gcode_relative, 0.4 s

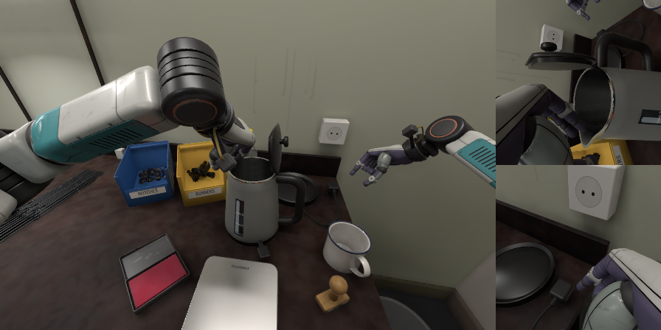R 710 -258 109, -24 52 -82, 97 21 -16, 32, tips 15 12 122, 15 83 123, 6 36 87, -8 31 78, -18 32 71. L 529 114 233, 31 42 -85, -77 64 3, 32, tips 15 -24 122, 21 -71 123, 4 -71 123, -12 -72 120, -27 -73 107. Camera 174 13 444, 85 13 -51, 15 -99 0

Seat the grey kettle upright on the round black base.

T1 G91 G1 X-1.0 Y1.0 Z0.0 A0.0 B0.0 C0.0 S32.8
T2 G91 G1 X-1.4 Y-7.5 Z-40.9 A0.0 B0.1 C-0.2 S25.8
T2 M100 (thumb) 0.2 -4.3 -0.1
T2 M100 (index) 0.0 3.9 0.0
T2 M100 (middle) 0.0 4.2 -0.1
T2 M100 (ring) 0.0 3.9 0.0
T2 M100 (little) -0.1 4.1 0.0
